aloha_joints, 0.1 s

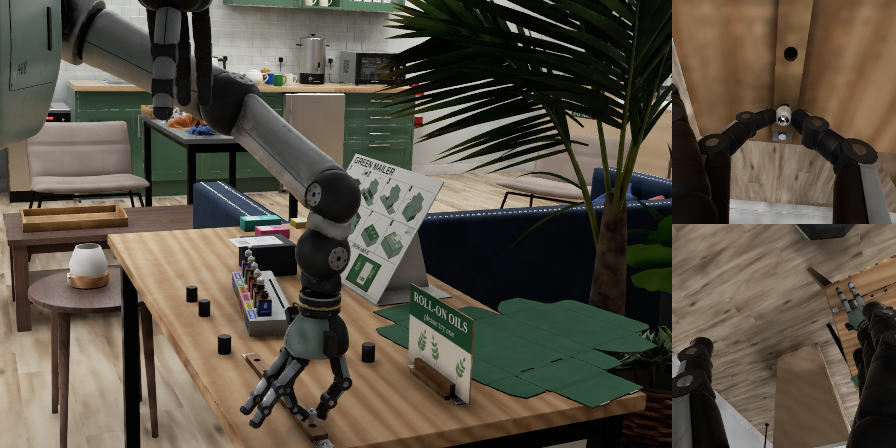R joints 165 55 -134 131 -84 42 63, 366 -305 498, 0 0 -100, 0 100 0, 126, tips 0 -75 145, 23 74 147, 0 74 147, -23 74 147. L joints 68 -6 -101 50 -69 -9 -14, 525 -56 36, -3 -2 -100, 93 35 -4, 10, tips 0 14 144, 23 -92 138, 0 -13 146, -23 -93 137. Torso joints 851. Base. Camera 487 -1164 566, 5 97 -22, 100 -5 3
[1.183, -0.101, -1.761, 0.869, -1.206, -0.163, -0.239, 0.08, 0.000, 0.014, 0.144, 0.023, -0.092, 0.138, 0.000, -0.013, 0.146, -0.023, -0.093, 0.137, 2.873, 0.957, -2.334, 2.292, -1.468, 0.735, 1.095, 1.00, 0.000, -0.075, 0.145, 0.023, 0.074, 0.147, 0.000, 0.074, 0.147, -0.023, 0.074, 0.147, 0.851, 0.000, 0.000, 0.000]

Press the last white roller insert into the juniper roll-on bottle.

[1.226, 0.046, -1.760, 1.097, -1.229, -0.177, -0.179, 0.00, 0.000, 0.004, 0.140, 0.023, -0.093, 0.137, 0.000, 0.002, 0.140, -0.023, -0.088, 0.140, 2.874, 0.953, -2.331, 2.292, -1.467, 0.739, 1.098, 1.00, 0.000, -0.075, 0.145, 0.023, 0.074, 0.147, 0.000, 0.074, 0.147, -0.023, 0.074, 0.147, 0.850, 0.000, 0.000, 0.000]
